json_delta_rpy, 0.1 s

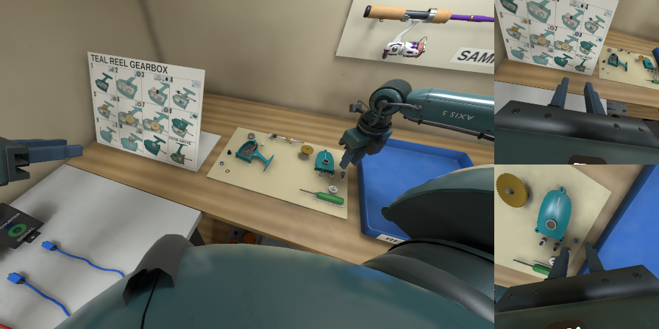R 345 -441 62, 0 0 -100, -2 -100 0, 31. L 445 195 242, 61 -53 -59, -66 -75 0, 30. Base. Head -20 49. Camera 103 -27 474, 62 -23 -75, -35 -94 0

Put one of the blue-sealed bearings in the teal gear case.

{"right": {"position": {"x": -1.0, "y": -0.3, "z": -2.6}, "rotation": {"roll": 0.5, "pitch": 0.0, "yaw": 0.0}, "grip": 0.22}, "left": {"position": {"x": 1.1, "y": 3.0, "z": -0.6}, "rotation": {"roll": -0.3, "pitch": 0.1, "yaw": 1.8}}}
